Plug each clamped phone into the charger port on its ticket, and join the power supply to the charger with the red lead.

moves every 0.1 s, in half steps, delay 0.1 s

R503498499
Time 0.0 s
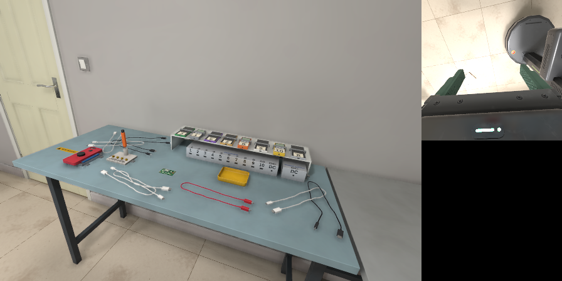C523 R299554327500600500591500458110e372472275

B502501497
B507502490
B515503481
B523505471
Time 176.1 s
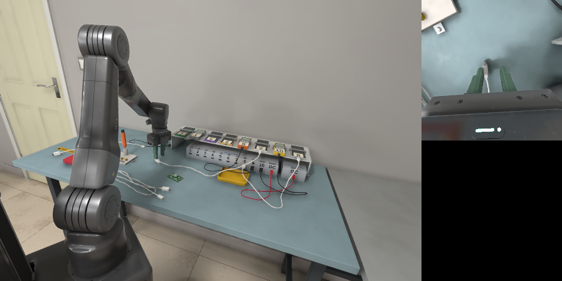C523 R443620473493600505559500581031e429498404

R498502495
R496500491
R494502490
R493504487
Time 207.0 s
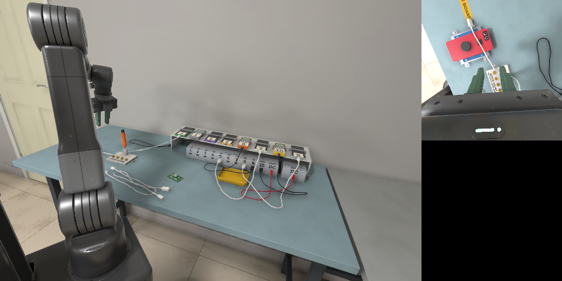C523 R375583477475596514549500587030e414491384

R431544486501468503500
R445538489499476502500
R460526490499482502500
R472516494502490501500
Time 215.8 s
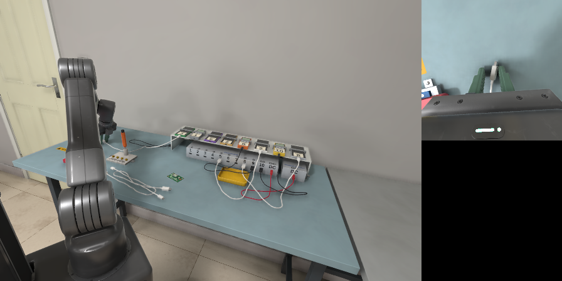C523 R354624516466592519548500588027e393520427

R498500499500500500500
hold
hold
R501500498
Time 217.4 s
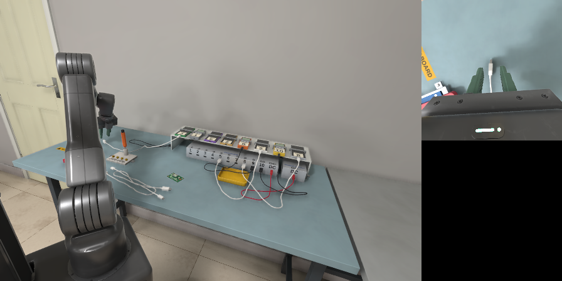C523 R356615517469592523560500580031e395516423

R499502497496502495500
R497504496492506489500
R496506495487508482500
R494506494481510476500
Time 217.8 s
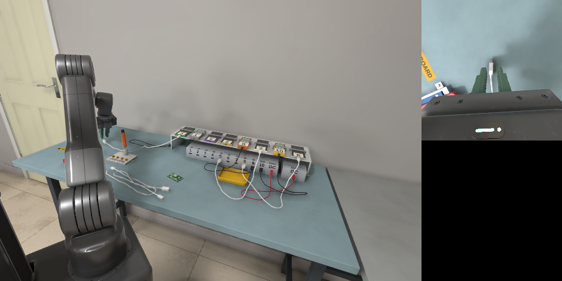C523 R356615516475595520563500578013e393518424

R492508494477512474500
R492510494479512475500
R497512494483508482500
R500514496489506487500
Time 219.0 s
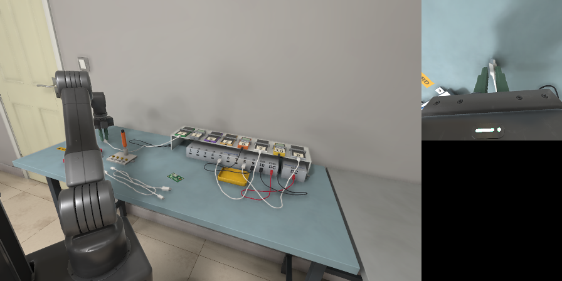C523 R356621517498600502570500571014e384531432

R508506506
R509504505
R509504505
R508504506
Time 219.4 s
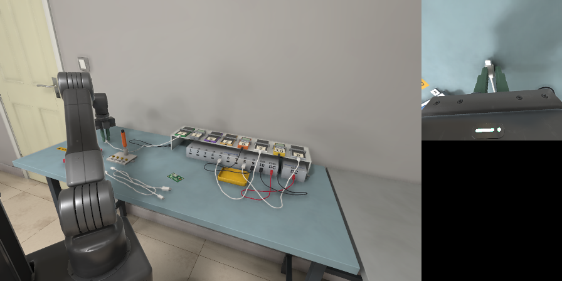C523 R357622519498600502570500571013e385532434

R508502506
R509500505
R505500503
hold
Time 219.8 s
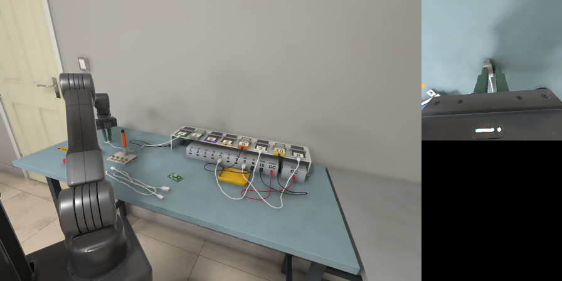C523 R359622520498600502570500571014e386533435

hold
R501500498
hold
R501498498
R501496498
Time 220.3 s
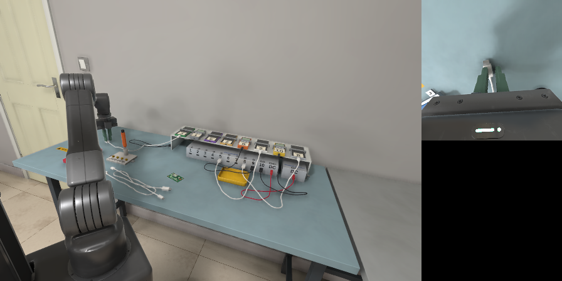C523 R359622520498600502570500571013e386533435

R501494498500500500515
R501492498
R501490498
R499490497505496507500
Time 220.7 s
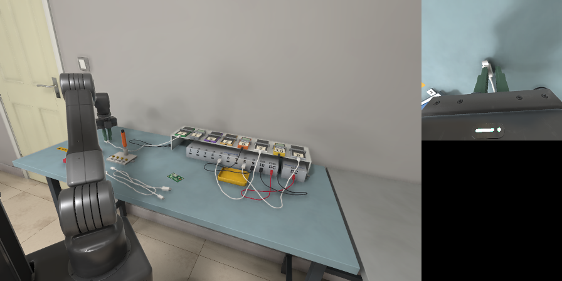C523 R359622520498600502570500571013e386533435

R498492495511494513500
R499490493517492518500
R499492493520490522500
R501492494518490521500
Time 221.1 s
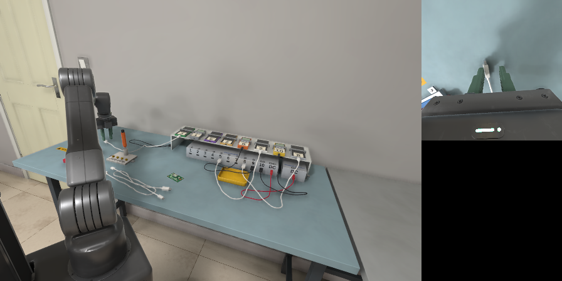C523 R358620519490599509567500574028e388527431

R500492496514492516500
R499494497509496509500
R499498497503498504500
hold
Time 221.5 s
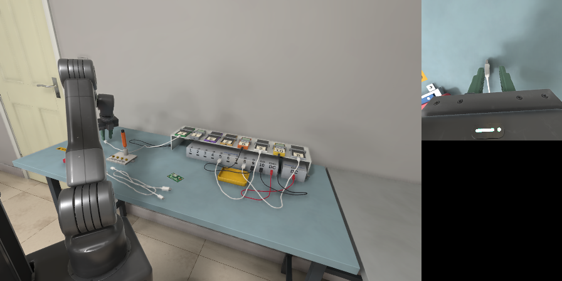C523 R358619519477596519563500578028e393521427

hold
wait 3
R499498497
hold
hold
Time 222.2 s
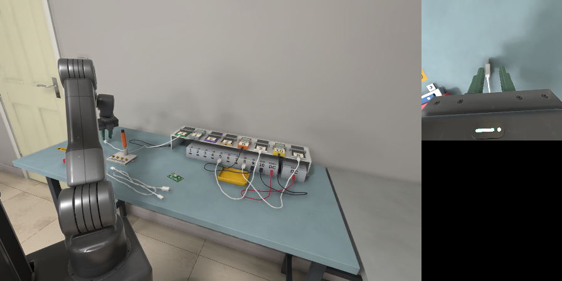C523 R358619518477596518563500578028e393521427

hold
R497500494500502491490
R491500486500502482500
R483502477501504473500
R480502474502506467500
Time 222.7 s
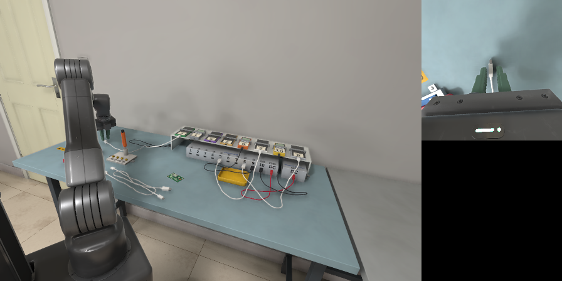C523 R357619517486597518563495577018e390521426

R478502473502506467500
R483502477502506471500
R491512486501504480500
R498520495498502490500
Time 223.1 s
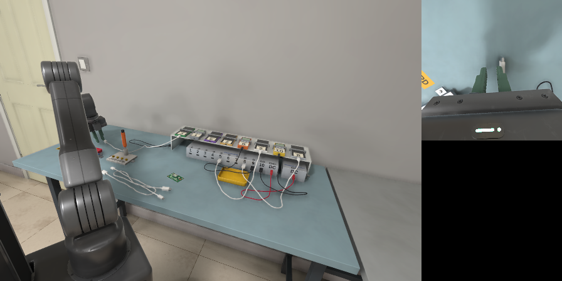C523 R352620512508598519564480574018e381523423

R505514503
R508504506500500500500
R508498506
R508496506
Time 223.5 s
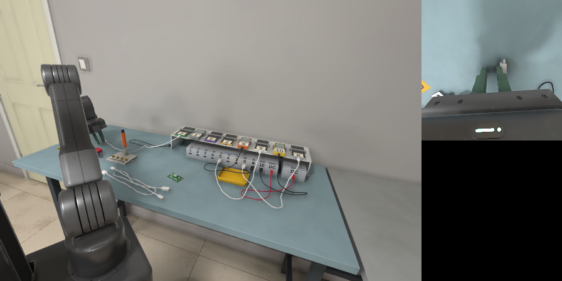C523 R353623512511598519564478574018e380526425

R508494506
R510496507
R510498507
R510498507
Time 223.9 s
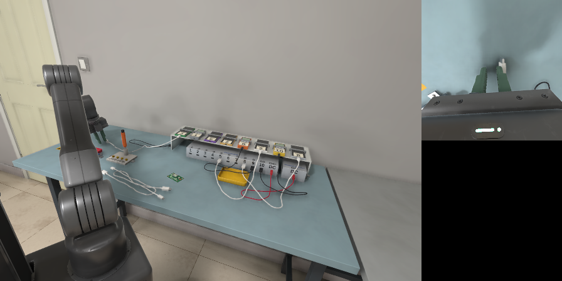C523 R354622514511598519564478574018e380526425

R508498506
R508500506
R510500507
R511500508
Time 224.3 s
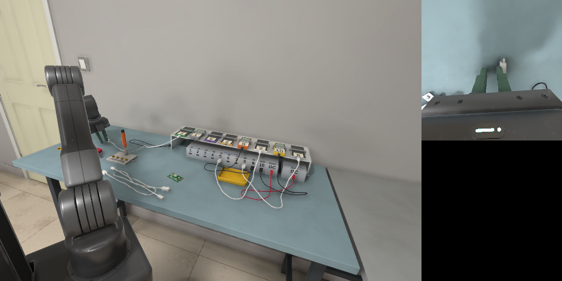C523 R356622516511598519564478574018e381527426

R511500508
R511500510
R511498510
R510498507
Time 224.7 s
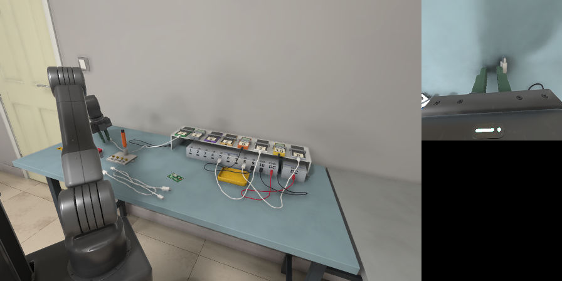C523 R358622518511598519564478574018e382527428

R509500505503498506500
R506502506506498514500
R507502504507496522500
R505502503508496527500
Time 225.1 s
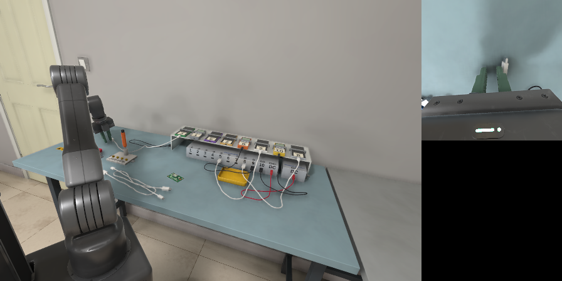C523 R359623520504598521564481574018e384526428

R505502503508496532500
R503498504506496532500
R504498502502498522500
hold
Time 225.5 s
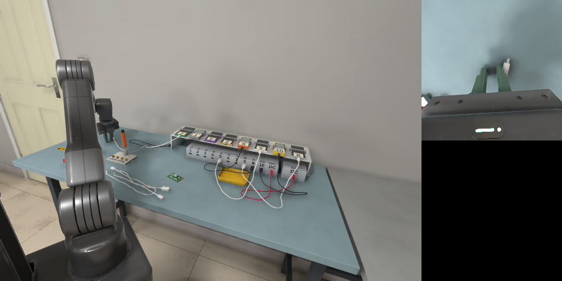C523 R360623521482595526565491576018e391522427

hold
hold
hold
R499490497501500494500
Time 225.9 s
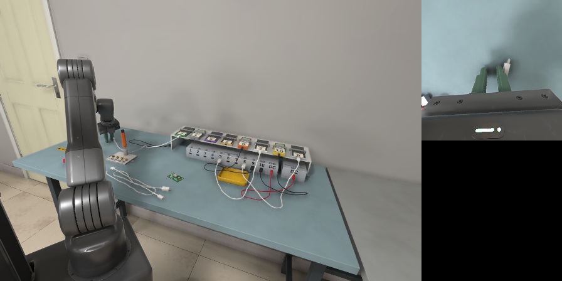C523 R360623521481595526565492576018e392521427

R499482497502500488504
R499474497503502481500
R501474498504506475500
R504482502506510472500
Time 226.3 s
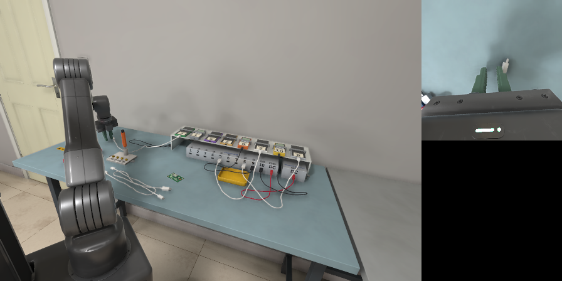C523 R360619520491596527565484575018e390521426

R508494506509512471500
R509500509510514472500
R509498509512516473500
R509500509512518473500
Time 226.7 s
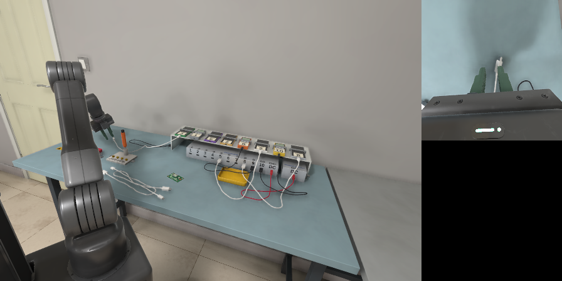C523 R361618522515593533566466567022e384523425

R508500511510516473500
R507500508507514479500
R506498506507510483500
R505498503505506491500
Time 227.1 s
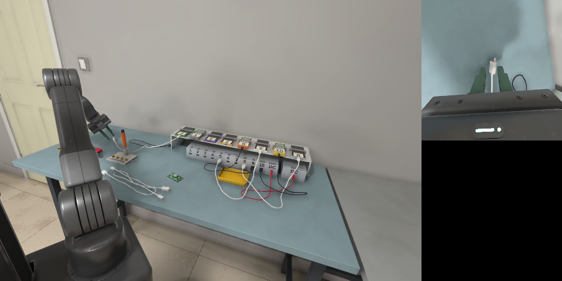C523 R363618524534587536566450557022e378529427

hold
hold
hold
R503504499500508500493
R503508499498518499500
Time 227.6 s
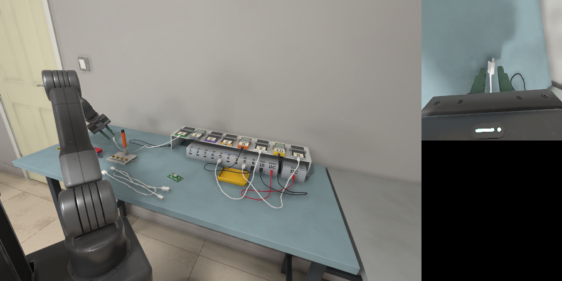C523 R363618524537585537565448555022e377530427

R503512499497522501500
R501510498499520502500
R503506499500512500500
R501504498
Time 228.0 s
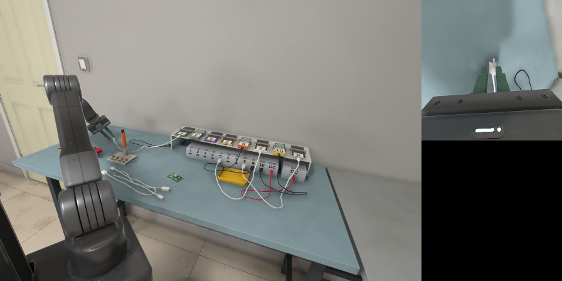C523 R363621524542586530573449546015e375535430

R501506498
R503506499
R506504501
R510502503
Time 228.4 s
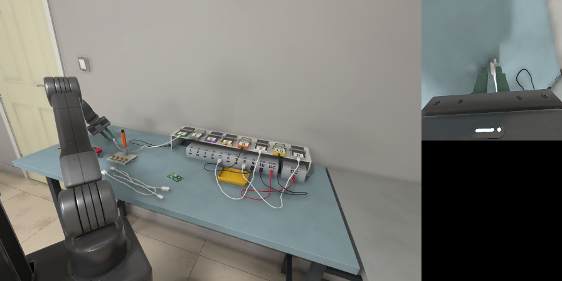C523 R363622524543586530573448544016e375536431

R511502506
R512504507499500502500
R511506506495500509500
R510508503491500518500
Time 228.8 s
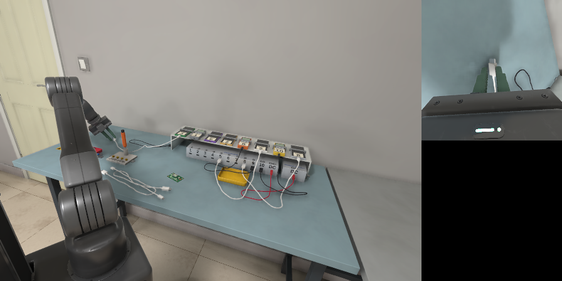C523 R365621525543586529573448544016e376536431

R508508502490500519500
R506506501489500517500
R506506501489500517500
R506508501490500519500
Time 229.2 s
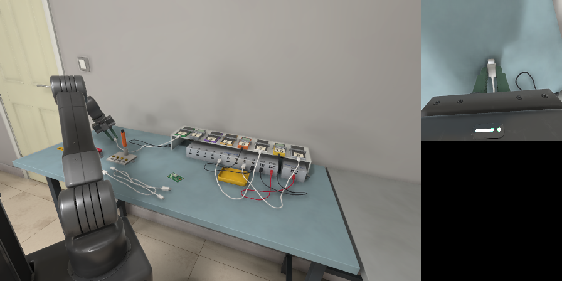C523 R366622526532592524579460547016e379535433

R504502502489500521500
R506504501486500522500
R506504501485500524500
R506504501485500524500
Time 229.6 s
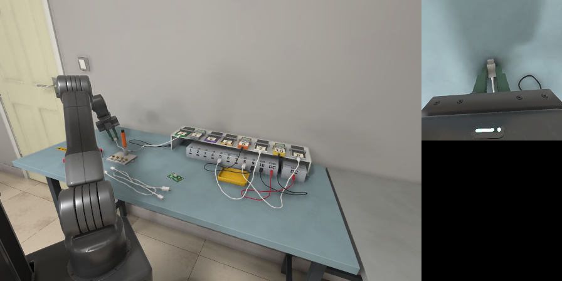C523 R367623527518597515583477550016e383535435

R506504501492500516500
R504502500
hold
hold
